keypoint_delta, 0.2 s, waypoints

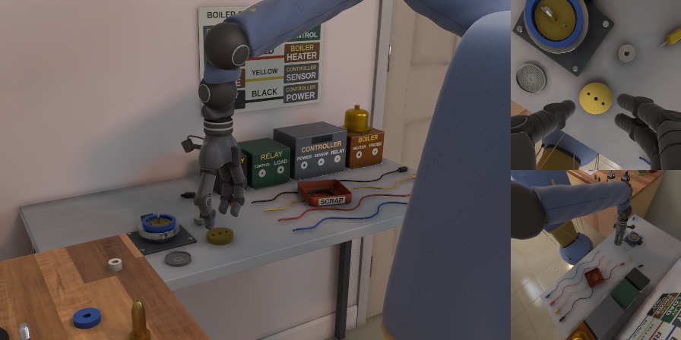R -75 469 1064, 0 100 0, 46 0 89, 56, tips 0 -40 177, 15 38 178, -15 39 178. Camera 1295, 0 33 94, 100 0 0

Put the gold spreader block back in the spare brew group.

R499512500505501509496501491t500505500i500494500m500494500
